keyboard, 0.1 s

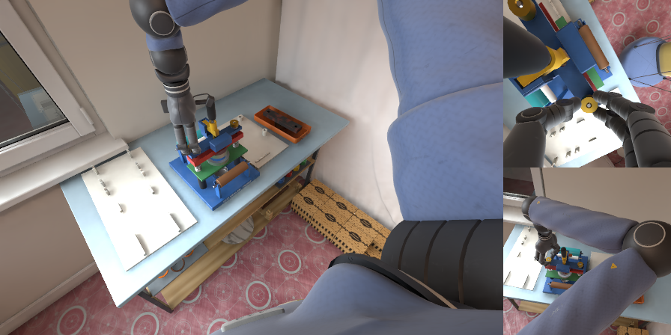R -183 474 503, -1 100 -1, 14 -1 -99, 18, tips 0 -20 176, 15 19 177, -15 21 178. Base. Camera 716, 0 76 65, 100 0 0

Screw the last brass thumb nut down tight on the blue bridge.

> s1 e3 x16 thumb 0 2 -2 index 0 -2 -1 middle 0 -2 -1
